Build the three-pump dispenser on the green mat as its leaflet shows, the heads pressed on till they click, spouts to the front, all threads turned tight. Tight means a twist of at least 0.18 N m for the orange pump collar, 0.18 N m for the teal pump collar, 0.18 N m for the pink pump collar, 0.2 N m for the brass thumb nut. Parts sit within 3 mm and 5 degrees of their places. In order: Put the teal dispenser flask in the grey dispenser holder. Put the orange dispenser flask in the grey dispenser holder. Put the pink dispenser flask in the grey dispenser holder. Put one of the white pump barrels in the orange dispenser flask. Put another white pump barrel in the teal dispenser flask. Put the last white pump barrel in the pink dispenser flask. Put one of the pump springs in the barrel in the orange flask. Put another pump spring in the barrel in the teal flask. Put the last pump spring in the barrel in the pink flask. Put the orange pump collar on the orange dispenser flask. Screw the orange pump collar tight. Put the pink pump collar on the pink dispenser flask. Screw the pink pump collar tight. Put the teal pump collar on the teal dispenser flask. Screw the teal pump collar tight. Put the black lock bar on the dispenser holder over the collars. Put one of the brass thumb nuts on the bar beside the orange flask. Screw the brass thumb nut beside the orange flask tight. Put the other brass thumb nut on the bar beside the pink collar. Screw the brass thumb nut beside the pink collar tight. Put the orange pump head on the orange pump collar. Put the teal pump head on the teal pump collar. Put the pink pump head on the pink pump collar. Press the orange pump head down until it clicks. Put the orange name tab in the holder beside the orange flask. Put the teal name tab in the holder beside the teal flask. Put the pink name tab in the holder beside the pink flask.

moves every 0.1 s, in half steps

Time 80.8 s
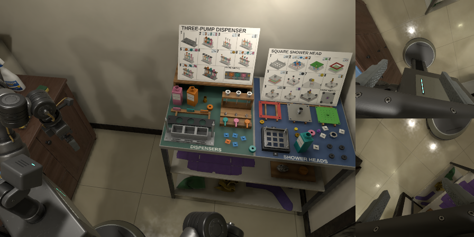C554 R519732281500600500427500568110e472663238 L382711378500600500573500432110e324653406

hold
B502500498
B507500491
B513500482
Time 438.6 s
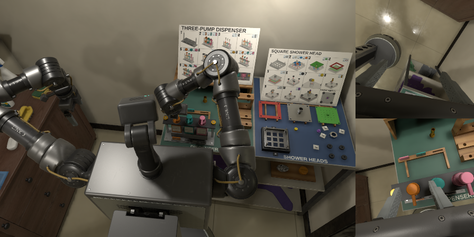C554 R486754444507587548599500484058e527658414 L374728423500600500495500600110e330654382

R539502594e554514508
R539524594
R539540592
R536556585
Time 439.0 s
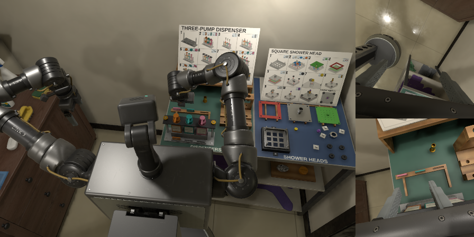C554 R493759462508587548599500484058e537664417 L374728423500600500495500600110e330654382

R535568576
R531580566
R525590554e497574518
R514594535e496582515
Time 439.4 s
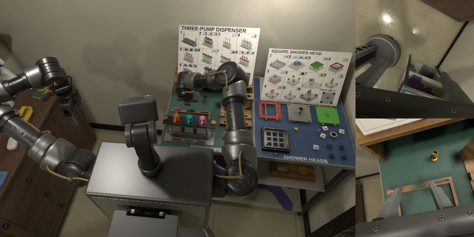C554 R500778478508587548599500484058e539679421 L374728424500600500495500600110e330654382

R505592516e503584510
R502576504e500570507
R500550500
R498526499
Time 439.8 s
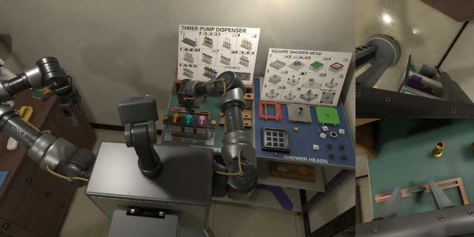C554 R501792479508587548599500484058e539693422 L374728424500600500495500600110e330654382

hold
hold
hold
R498512499
R498524499
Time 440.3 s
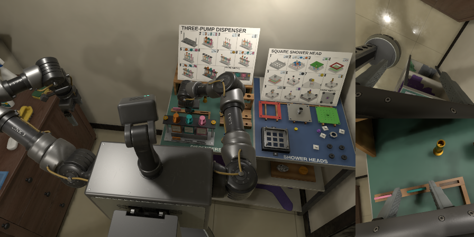C554 R500793479507587549599500484058e539695423 L374728423500600500495500600110e330654382

R498528499
R500524500e503526500
R501514498e506518499
Re506508499
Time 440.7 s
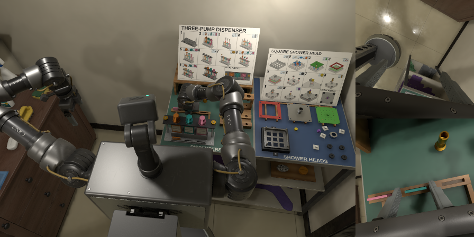C554 R500798479508587548599500484058e539699422 L374728424500600500495500600110e330654382

hold
R500500500500500500480
hold
hold
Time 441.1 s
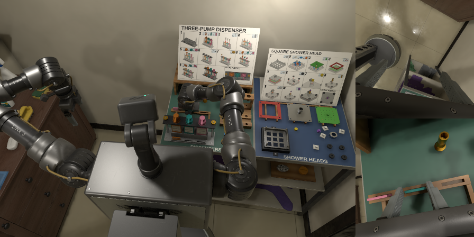C554 R500798479507587548599500484043e539700422 L374728423500600500495500600110e330654382

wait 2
R501500498500500500494
hold
R500500500
hold
R500496500
